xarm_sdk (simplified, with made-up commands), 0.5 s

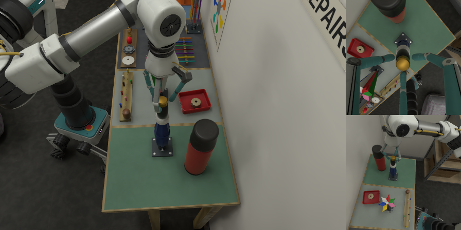R 649 -222 332, 0 0 -100, -82 -57 0, 45, tips 0 -29 199, 25 14 199, -25 14 199. Base. Camera 788 -625 911, -13 53 -84, 95 30 4
arm.set_servo_cartesian([648.6, -222.2, 332.4, 179.9, 0.2, -55.5])
arm.set_gripper_position(219)
arm.move_thumb(0.0, -29.0, 199.2)
arm.move_index(25.1, 14.2, 199.3)
arm.move_middle(-25.1, 14.2, 199.0)
base.move(0.0, 0.0, 0.0)

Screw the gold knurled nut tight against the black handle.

arm.set_servo_cartesian([648.9, -221.5, 331.6, 180.1, -0.2, -54.2])
arm.set_gripper_position(162)
arm.move_thumb(0.0, -21.0, 199.2)
arm.move_index(18.1, 10.2, 199.3)
arm.move_middle(-18.1, 11.2, 199.0)
base.move(0.1, 0.1, 0.0)
